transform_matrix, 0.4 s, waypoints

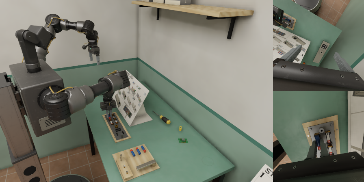R 465 28 33, 0 0 -100, 97 -24 0, 13. L 537 335 365, 0 0 -100, 0 100 0, 110. Base. Camera -83 -1002 874, 54 69 -48, 79 -62 1
right matrix: 0.242 0.970 0.000 0.465 0.970 -0.242 -0.001 0.028 0.000 0.000 -1.000 0.033; gripper: 0.013
left matrix: -1.000 0.000 0.000 0.537 0.000 1.000 0.000 0.335 0.000 0.000 -1.000 0.365; gripper: 0.110
base: 0.000 0.000 0.000

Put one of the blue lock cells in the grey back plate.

right matrix: 0.241 0.970 0.002 0.465 0.970 -0.241 0.000 0.028 0.000 0.002 -1.000 0.019; gripper: 0.000
